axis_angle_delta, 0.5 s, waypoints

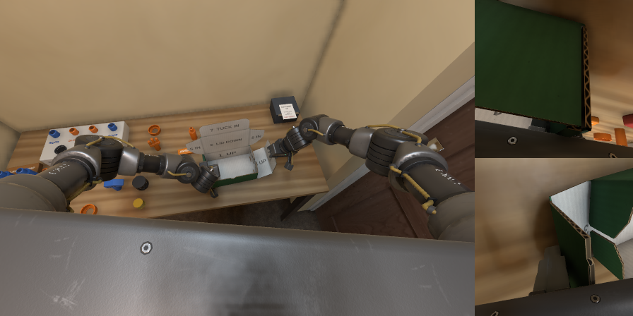R 543 -117 37, 7 35 -93, -29 90 32, 0. L 477 168 27, 56 16 -81, -29 96 -1, 9. Base. Head 4 62. Camera 112 3 833, 47 3 -88, 7 -100 0

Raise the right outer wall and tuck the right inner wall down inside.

right position: -0.5 2.1 0.4; rotation: 0.96 0.27 0.10 22.1; gripper: 5.9
left position: 0.0 0.0 -0.8; rotation: 0.32 -0.94 -0.08 2.1; gripper: 0.0
base: 0.0 0.0 0.0
head: -0.1 0.0
